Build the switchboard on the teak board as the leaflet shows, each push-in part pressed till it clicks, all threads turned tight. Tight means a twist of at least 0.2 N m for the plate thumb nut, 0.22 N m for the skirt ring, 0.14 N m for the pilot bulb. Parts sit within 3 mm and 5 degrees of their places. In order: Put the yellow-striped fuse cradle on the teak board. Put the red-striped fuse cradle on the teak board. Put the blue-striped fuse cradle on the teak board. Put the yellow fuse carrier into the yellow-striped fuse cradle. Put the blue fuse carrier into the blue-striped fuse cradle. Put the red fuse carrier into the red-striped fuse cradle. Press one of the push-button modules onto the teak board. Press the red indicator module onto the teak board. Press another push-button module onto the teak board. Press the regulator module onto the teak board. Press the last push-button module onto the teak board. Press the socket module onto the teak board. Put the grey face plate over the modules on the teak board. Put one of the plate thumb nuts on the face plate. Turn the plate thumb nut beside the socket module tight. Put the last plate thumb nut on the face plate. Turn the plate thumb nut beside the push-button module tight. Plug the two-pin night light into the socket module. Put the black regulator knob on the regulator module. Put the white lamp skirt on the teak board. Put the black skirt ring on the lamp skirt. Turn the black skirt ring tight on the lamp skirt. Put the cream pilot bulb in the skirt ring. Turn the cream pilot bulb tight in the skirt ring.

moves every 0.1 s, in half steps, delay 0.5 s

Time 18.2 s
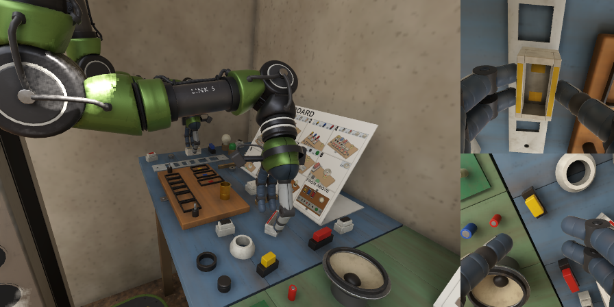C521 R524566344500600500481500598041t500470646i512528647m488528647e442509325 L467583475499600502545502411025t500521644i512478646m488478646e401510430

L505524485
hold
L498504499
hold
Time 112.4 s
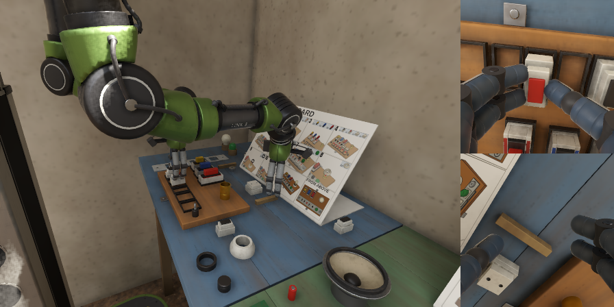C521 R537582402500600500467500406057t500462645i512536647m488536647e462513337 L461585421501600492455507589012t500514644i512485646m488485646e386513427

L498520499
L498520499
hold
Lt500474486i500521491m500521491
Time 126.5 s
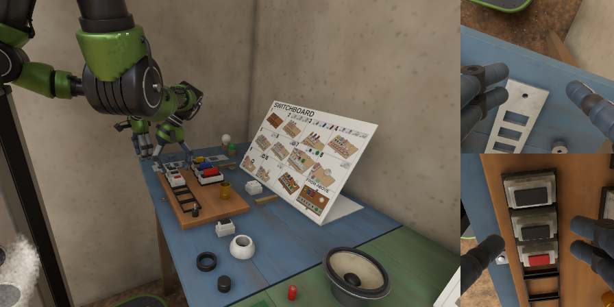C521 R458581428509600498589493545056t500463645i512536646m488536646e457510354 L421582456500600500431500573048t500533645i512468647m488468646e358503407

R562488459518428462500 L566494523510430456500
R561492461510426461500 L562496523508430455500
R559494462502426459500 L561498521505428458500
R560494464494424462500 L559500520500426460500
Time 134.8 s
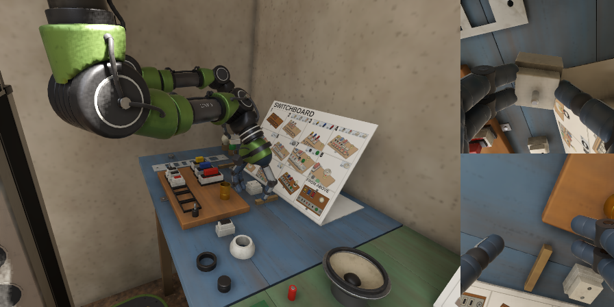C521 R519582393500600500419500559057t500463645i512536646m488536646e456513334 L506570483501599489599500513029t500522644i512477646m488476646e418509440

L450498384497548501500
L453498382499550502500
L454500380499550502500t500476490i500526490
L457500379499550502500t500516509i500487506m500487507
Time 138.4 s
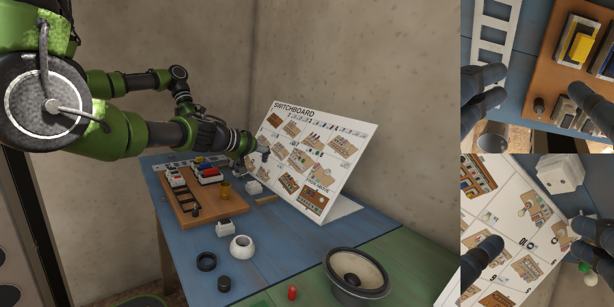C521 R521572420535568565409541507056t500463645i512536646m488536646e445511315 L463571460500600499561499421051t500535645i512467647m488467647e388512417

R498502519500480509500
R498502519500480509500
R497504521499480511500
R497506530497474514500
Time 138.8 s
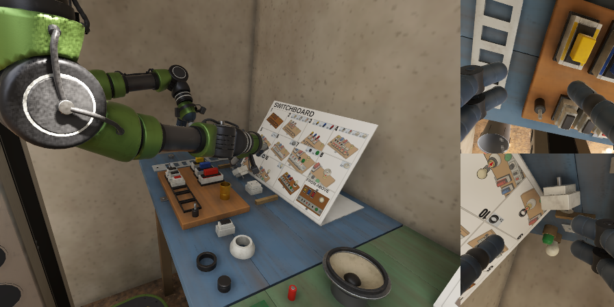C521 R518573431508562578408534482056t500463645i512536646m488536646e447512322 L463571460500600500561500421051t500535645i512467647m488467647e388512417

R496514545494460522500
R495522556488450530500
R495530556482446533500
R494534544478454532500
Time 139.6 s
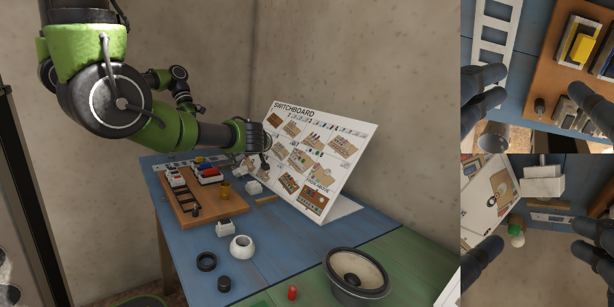C521 R516576442472563573414518451056t500463645i512536646m488536646e458513335 L463571460500600500561500421051t500535645i512467647m488467647e388512417

hold
hold
hold
hold
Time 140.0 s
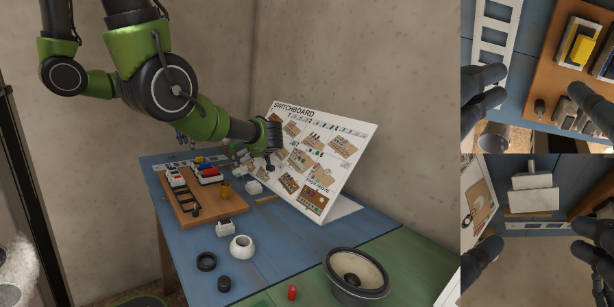C521 R516582447451564559424501435056t500463645i512536646m488536646e472509348 L463572460500600500561500421051t500535645i512467647m488467647e387512417

hold
R498512499
R498524499
R498536499500502500500
R500538500
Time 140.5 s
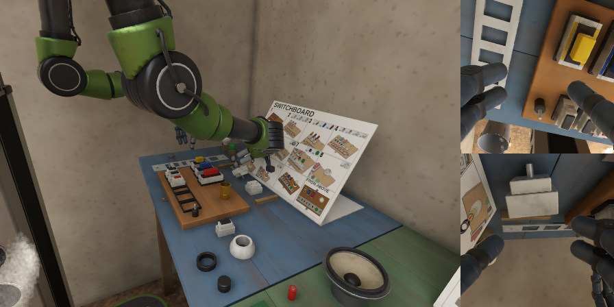C521 R515582447450564558424499435056t500463645i512536646m488536646e474509350 L463571460500600500561500421051t500535645i512467647m488467647e387512417

R498536499
R498532499
hold
R499510497
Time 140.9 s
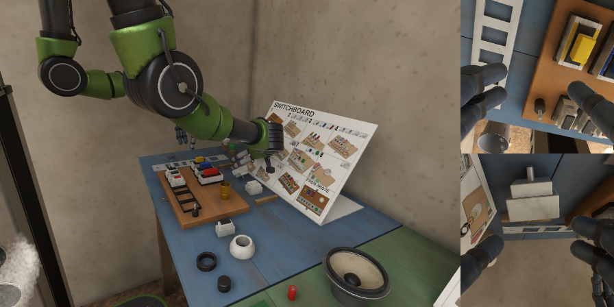C521 R515584447450564558424499435056t500463645i512536646m488536646e474508350 L463571460500600500561500421051t500535645i512467647m488467647e387512417

hold
Rt500504500i500496500m500496500
Rt500512500i500488500m500488500
Rt500512500
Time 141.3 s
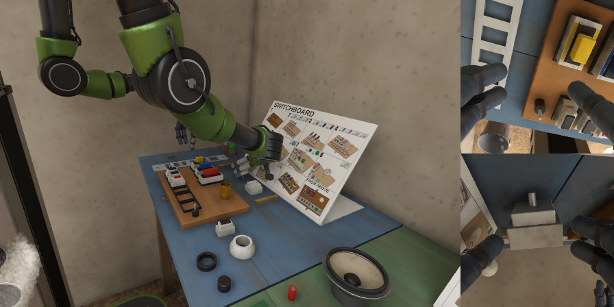C521 R515590447450564558424499435056t500463645i512536646m488536646e477507353 L463571460500600500561500421051t500535645i512467647m488467647e387512417

Rt500503500i500498500m500498500
Rt500512496i500492498m500491498
Rt500523491i500483495m500482495
Rt500530487i500477492m500476492
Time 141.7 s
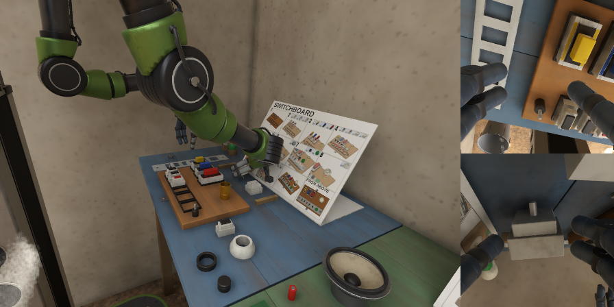C521 R515591447450564558424499435055t500463645i512536646m488535646e478507354 L463571460500600500561500421051t500535645i512467647m488467647e387512417

Rt500527489i500477493m500476492
Rt500527489i500476492m500474491
Rt500526490i500479494m500473491
hold
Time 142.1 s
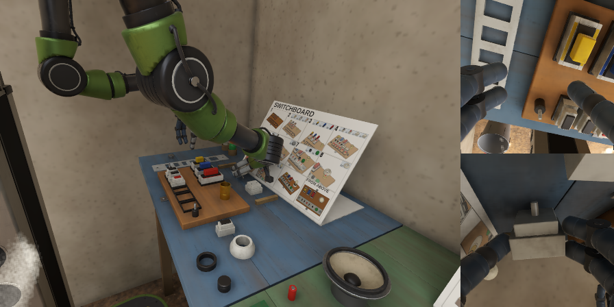C521 R515591447450564558424499435041t500471645i512529646m488529646e478507354 L463571460500600500561500421051t500535645i512467647m488467647e387512417

hold
R498480499
R499460497501502498500t500521493i500483495m500477493
R500446487503506488500t500517495i500486496m500480494
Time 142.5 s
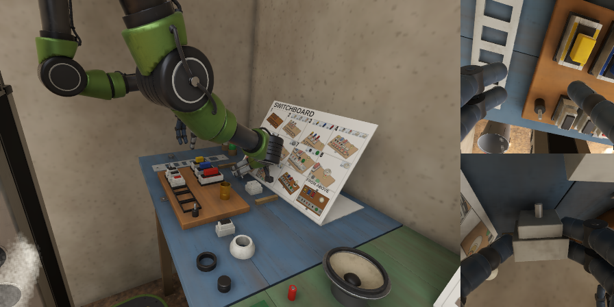C521 R515591447450564558424499435035t500475643i512526645m488529646e478507354 L463571460500600500561500421051t500535645i512467647m488467647e387512417

R500442469508510475500
R502446445513516460500
R505452427514522449500t500521493i500484495m500478493
R505460411508528442500t500524491i500482494m500476492
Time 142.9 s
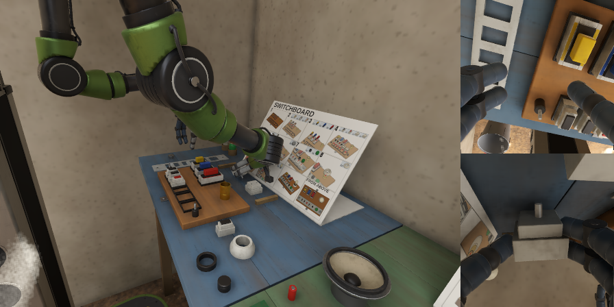C521 R515591447450564558424499435035t500475643i512525646m488528646e478507354 L463571460500600500561500421051t500535645i512467647m488467647e387512417

R507466403503532439500t500526490i500480493m500474491
R509472395495536437500
R512476393487536440500
R513480386479538443500
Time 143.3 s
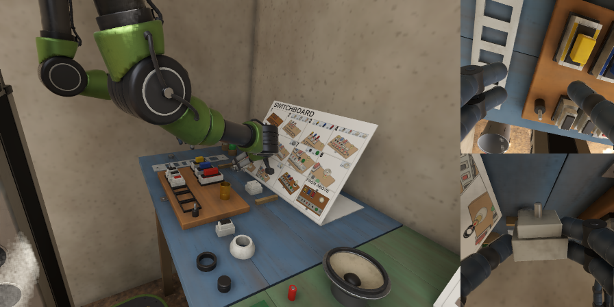C521 R516583444460568562422510439036t500474644i512525646m488528646e467511344 L463571460500600499561500421051t500535645i512467647m488467647e387512417

R516482385473538445500
R516486385467538448500
R518490384461538452500
R519496387456538458500
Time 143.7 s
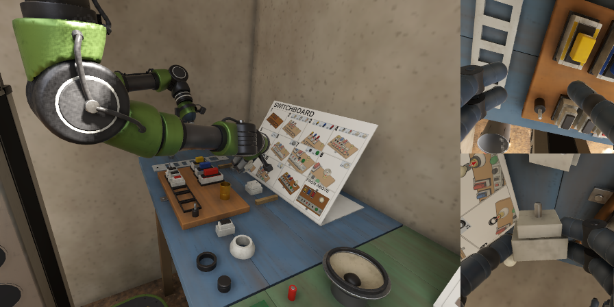C521 R518577430494573568421538452036t500474644i512525646m488528646e450513327 L463571460500600500561500421051t500535645i512467647m488467647e388512417

R521502388451538463500
R522508395446538469500
R523512398442540476500
R522516404441542485500
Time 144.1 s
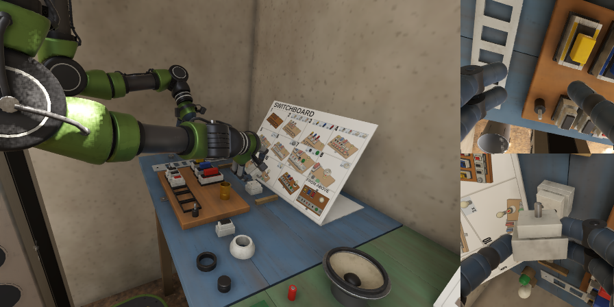C521 R521574411530578555427556462036t500474644i512525646m488528646e439510313 L463571460500600500561500421051t500535645i512467647m488467647e388512417

R521518410440542491500
R522520417441544498500
R522522422441544502500
R522522428442546510500
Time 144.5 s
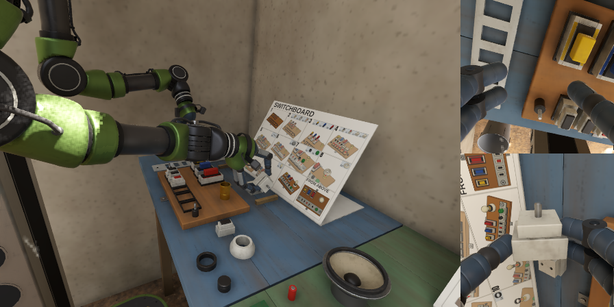C521 R525574393556578526432562461035t500474644i512525646m488528646e437508306 L463571460500600500561500421051t500535645i512467647m488467647e388512417

R521522434444546515500
R521522439446546520500
R521522443447546523500
R521520448448544528500
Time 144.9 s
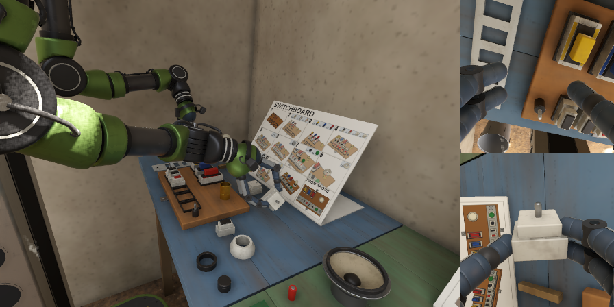C521 R529577377563576488427554459035t500474644i512525646m488528646e441509309 L463571460500600500561500421051t500535645i512467647m488467647e388512417

R521520452449544531500
R518520458452540535500
R517522461454538535500
R513522469459530534500
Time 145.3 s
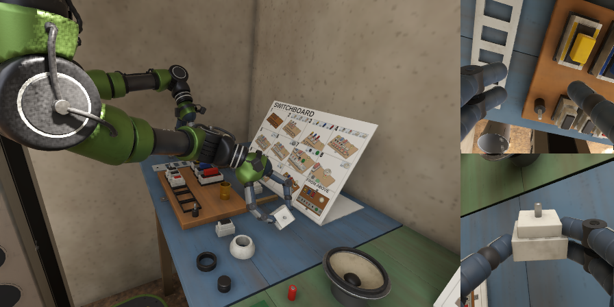C521 R533580365551570450414537465035t500474644i512525646m488528646e447512320 L463571460500600500561500421051t500535645i512467647m488467647e388512417

R510520476465524530500
R505524485476514522500
R502526492
R500522496
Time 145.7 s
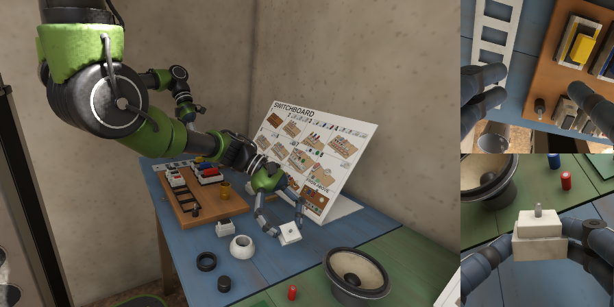C521 R536583356525558423403514479035t500474644i512525646m488528646e458513336 L463571460500600500561500421051t500535645i512467647m488467647e388512417

R498512499499502502500
R498504499t500523492i500482494m500475491
Rt500517496i500487497m500480494
hold
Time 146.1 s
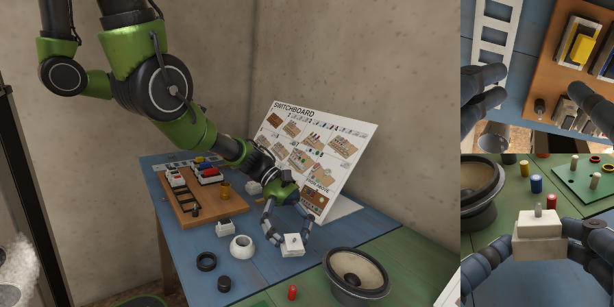C521 R537587352504543410400494493035t500474644i512525646m488528646e471509350 L463571460500600500561500421051t500535645i512467647m488467647e387512417

hold
Rm500481494
Rt500517495i500489497m500482495
R498504499
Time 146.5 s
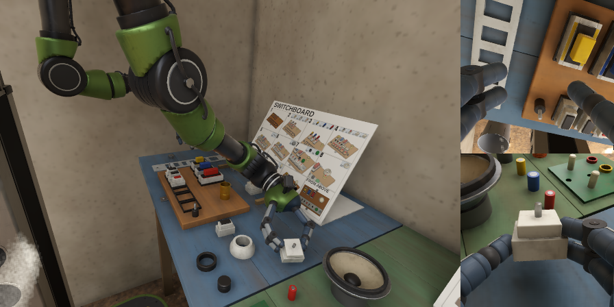C521 R537590351501541409400492495036t500474644i512525646m488528646e475507354 L463571460500600500561500421051t500535645i512467647m488467647e387512417

R498508499t500516495i500490497m500483495
R498512499
R498514499
R500514500
R500514500
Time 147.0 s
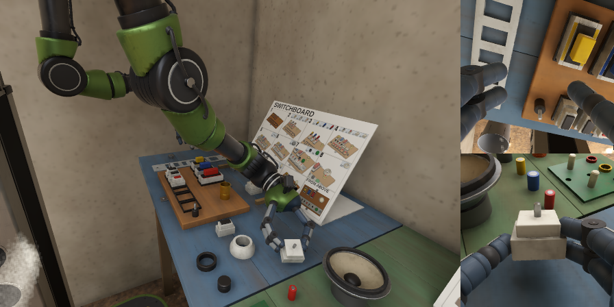C521 R537590351501541409400492495036t500473645i512525646m488527646e475507354 L463571460500600500561500421051t500535645i512467647m488467647e387512417

R499514497
R499512497
hold
R498504499
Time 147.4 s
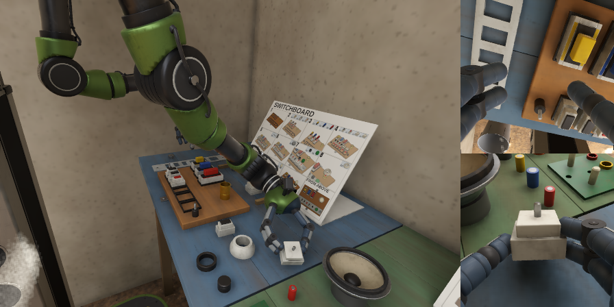C521 R537592351501541409400492495036t500473645i512525646m488528646e477506356 L463571460500600500561500421051t500535645i512467647m488467647e387512417

hold
hold
Rt500519494i500488497m500481494
Rt500521493i500486496m500479493
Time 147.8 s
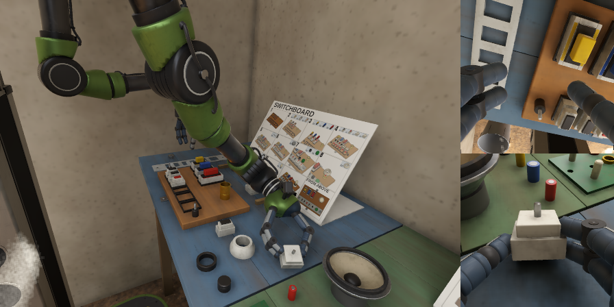C521 R537594351501541409400492495036t500473645i512525646m488528646e481504360 L463571460500600500561500421051t500535645i512467647m488467647e387512417

Rt500511497i500493498m500489497
R499498497t500499500i500500501m500500501
R499496497504500500500t500498500i500502500m500502500
R499494497513500500500t500497500i500503500m500503500
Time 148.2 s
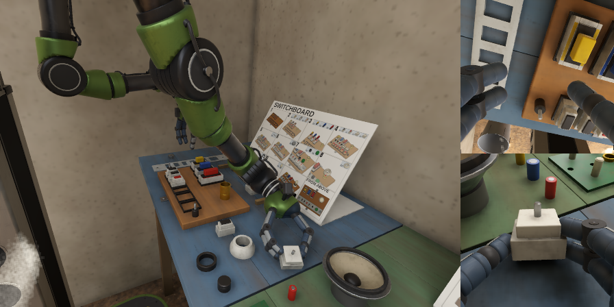C521 R537595351501541409400492495036t500473645i512525646m488527646e482503361 L463571460500600500561500421051t500535645i512467647m488467647e387512417

R498492495527502500500t500497500i500504500m500503500
R497488492540502500500t500492500i500509500m500507500
R498486490551502500500i500509500
R498486490557502501500i500507501
R500484491560502500500
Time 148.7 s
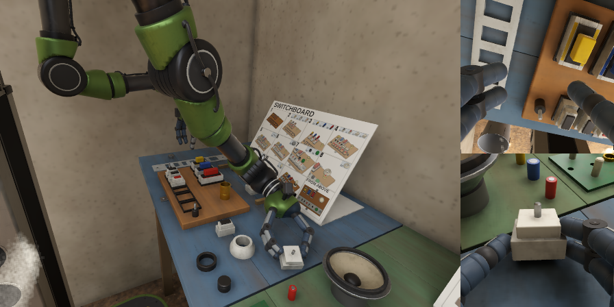C521 R537594351501542409400492495040t500471645i512526646m488529647e481504361 L463572460500600500561500421051t500535645i512467647m488467647e387512417

R500486491563504499500
R500488491565504498500
R498490490565504498500
R498490490565504498500
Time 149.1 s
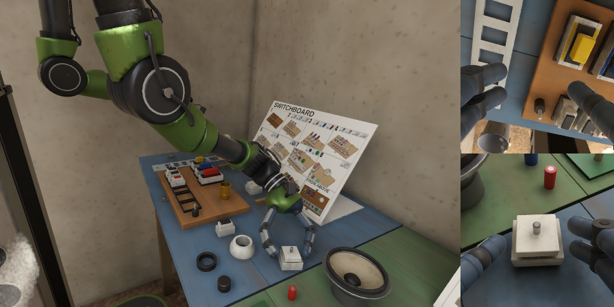C521 R537594351500561420400493495054t500464645i512534646m488535647e469510346 L463571460500600500561500421051t500535645i512467647m488467647e387512417

R498492490563504498500
R498492490562504497500
R498496490555502496500
R500496491546502496500
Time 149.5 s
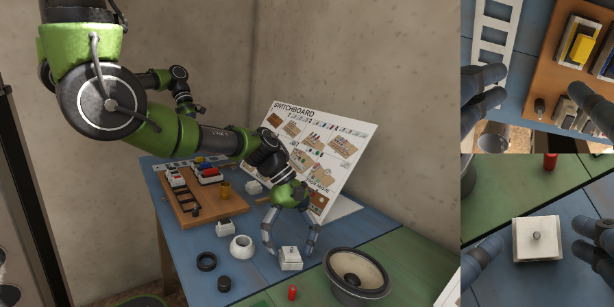C521 R537592350498584446400494494057t500463645i512537647m488536647e457513333 L463571460500600500561500421051t500535645i512467647m488467647e388512417

R499496493535502497500
R500496496523502498500
hold
hold
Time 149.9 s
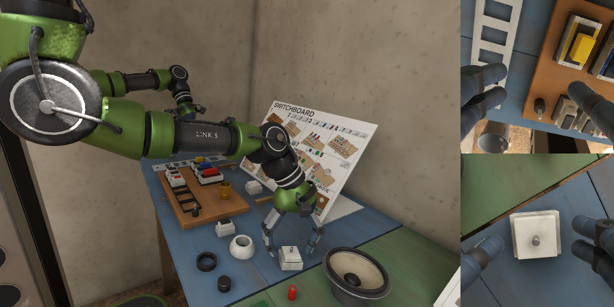C521 R537592349498598479400497495057t500463645i512537647m488536647e446512327 L463571460500600500561500421051t500535645i512467647m488467647e388512417

R498500499503500499500
hold
hold
hold
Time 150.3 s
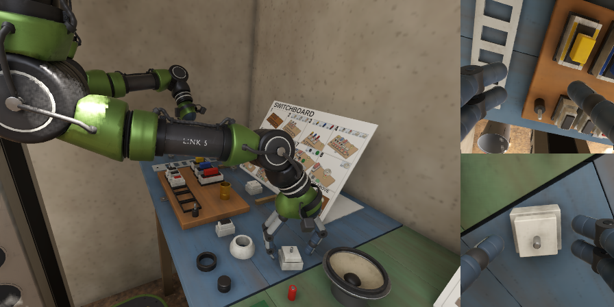C521 R537591349500600498400499496057t500463645i512537647m488536647e440512327 L463571460500600500561500421051t500535645i512467647m488467647e388512417

R499506497
R500514496
R500518496
R500518496
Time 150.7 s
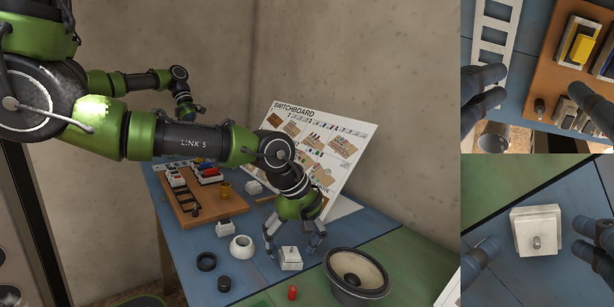C521 R537592349500600500400500496057t500463645i512537647m488536647e439511327 L463571460500600500561500421051t500535645i512467647m488467647e388512417

hold
R499506497
hold
Rt500504501i500496500m500496500
Rt500512501i500488500m500488500
